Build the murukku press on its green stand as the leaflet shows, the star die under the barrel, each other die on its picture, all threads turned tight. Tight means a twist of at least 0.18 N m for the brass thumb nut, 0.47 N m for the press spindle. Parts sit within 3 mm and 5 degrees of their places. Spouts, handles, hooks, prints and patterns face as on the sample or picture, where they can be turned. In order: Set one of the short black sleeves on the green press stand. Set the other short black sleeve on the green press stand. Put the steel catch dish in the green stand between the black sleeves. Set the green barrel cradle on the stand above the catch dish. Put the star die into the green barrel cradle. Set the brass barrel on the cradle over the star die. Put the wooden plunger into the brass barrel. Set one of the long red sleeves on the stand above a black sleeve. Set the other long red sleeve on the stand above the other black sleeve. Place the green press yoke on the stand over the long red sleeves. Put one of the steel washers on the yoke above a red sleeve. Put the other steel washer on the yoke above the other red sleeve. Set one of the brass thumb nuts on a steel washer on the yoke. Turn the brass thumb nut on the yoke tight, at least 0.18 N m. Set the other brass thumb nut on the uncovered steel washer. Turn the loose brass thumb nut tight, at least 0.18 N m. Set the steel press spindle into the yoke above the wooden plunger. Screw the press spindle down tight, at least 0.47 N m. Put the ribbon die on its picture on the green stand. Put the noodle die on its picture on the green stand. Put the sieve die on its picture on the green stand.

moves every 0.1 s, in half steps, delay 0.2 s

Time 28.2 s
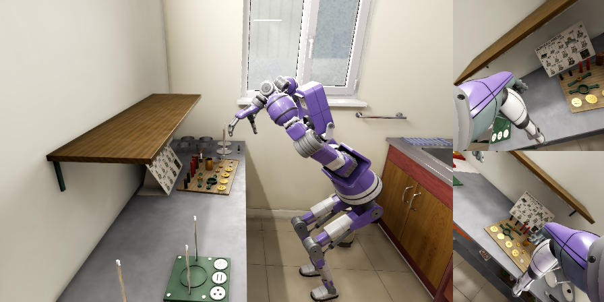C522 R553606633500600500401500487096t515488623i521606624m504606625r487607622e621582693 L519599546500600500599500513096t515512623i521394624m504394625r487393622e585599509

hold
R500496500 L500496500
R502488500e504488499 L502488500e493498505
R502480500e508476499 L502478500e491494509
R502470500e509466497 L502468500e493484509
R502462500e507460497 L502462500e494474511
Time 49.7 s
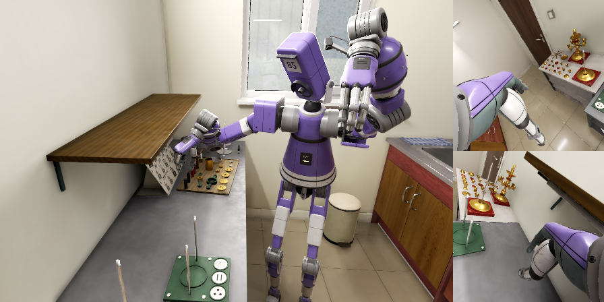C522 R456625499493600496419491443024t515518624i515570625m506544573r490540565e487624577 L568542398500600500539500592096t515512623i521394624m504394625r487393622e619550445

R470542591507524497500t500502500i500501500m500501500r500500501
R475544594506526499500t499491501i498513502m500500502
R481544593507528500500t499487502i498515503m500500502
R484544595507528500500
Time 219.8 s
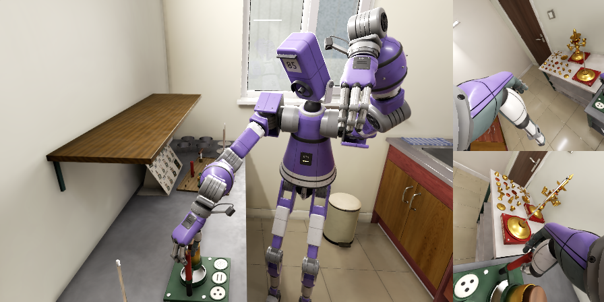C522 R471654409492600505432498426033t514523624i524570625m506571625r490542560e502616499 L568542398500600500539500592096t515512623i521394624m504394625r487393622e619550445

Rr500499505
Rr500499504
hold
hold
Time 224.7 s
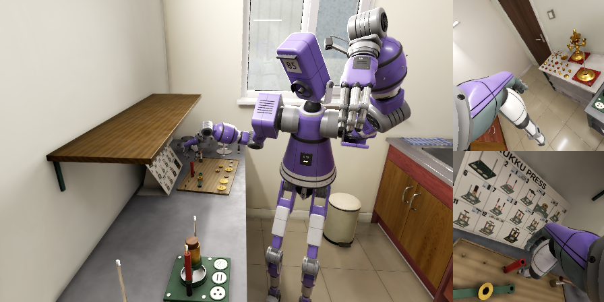C522 R448663617501600509408498539037t515520624i523573625m506573626r490540566e543632612 L568542398500600500539500592096t515512623i521394624m504394625r487393622e619550445

hold
hold
hold
R500514500
R500528500
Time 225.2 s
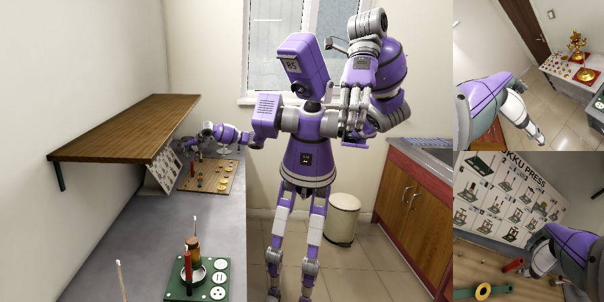C522 R448663618501600509408497539037t515520624i523573625m506573626r490540566e543633612 L568542398500600500539500592096t515512623i521394624m504394625r487393622e619550445

R500536500
R500536500
R500528500
R500522500
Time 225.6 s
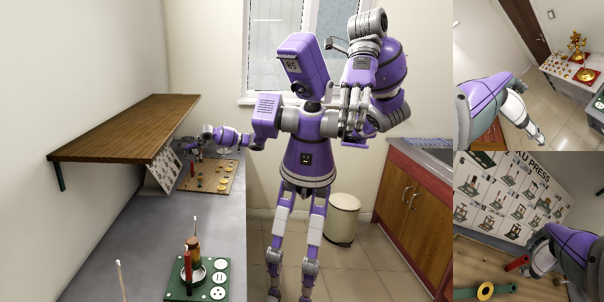C522 R448671617501600509408498539037t515520624i523573625m506573626r490540566e544635610 L568542398500600500539500592096t515512623i521394624m504394625r487393622e619550445

hold
hold
R500500500
Rt500505500i500495500m500495500
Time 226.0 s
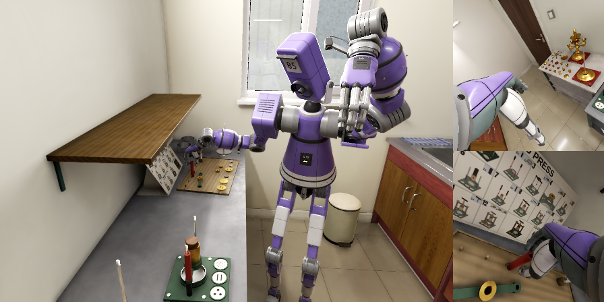C522 R448673618501600509408497539037t515521624i523573625m506573625r490540566e544636609 L568542398500600500539500592096t515512623i521394624m504394625r487393622e619550445

hold
Rt500505500i500495500m500494500
Rt500504500i500495500m500494500
Rt500504500i500495500m500494500
Rt500504500i500494500m500494500
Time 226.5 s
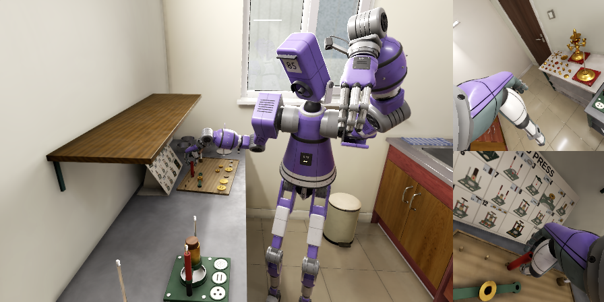C522 R448673618501600509408497539023t515527624i523565626m506565626r490540566e545636609 L568542398500600500539500592096t515512623i521394624m504394625r487393622e619550445

Rt500504500i500494500m500494500
Rt500504500i500494500m500494500
Rt499502500i500494500m500494500
Rt500503499i500498499m500498499
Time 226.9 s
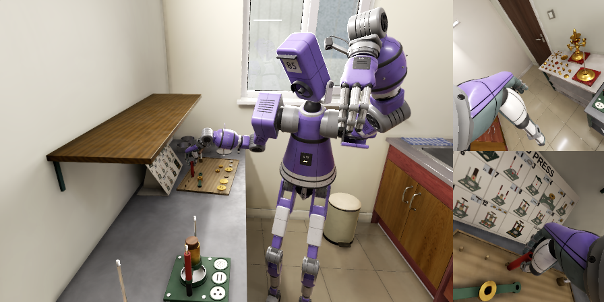C522 R448672618501600509408497539014t515530625i524559626m506558626r490540566e545636609 L568542398500600500539500592096t515512623i521394624m504394625r487393622e619550445

Rt501511497i499496498m500496497r500500498
Rt502518494i499494497m499494496r500500497
Rt502519494i499492497m499493496r500500497
Ri498491497m499492497r500500497
